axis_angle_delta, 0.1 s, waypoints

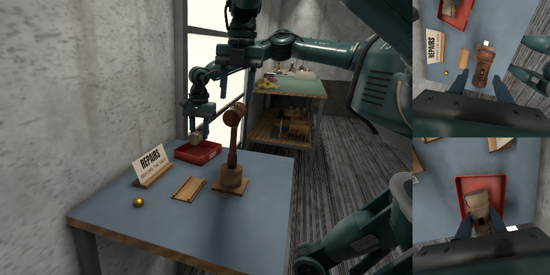R 588 -139 81, -1 -1 -100, 100 0 -1, 37. L 423 23 268, 4 1 -100, -100 -5 -4, 54. Base. Camera 271 647 390, 32 -88 -35, -94 -35 2

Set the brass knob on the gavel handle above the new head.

right position: 0.0 0.0 0.0; rotation: 0.68 -0.05 0.73 0.7; gripper: 0.0
left position: 1.3 1.3 2.2; rotation: -0.02 0.99 -0.16 0.7
base: 0.0 0.0 0.0
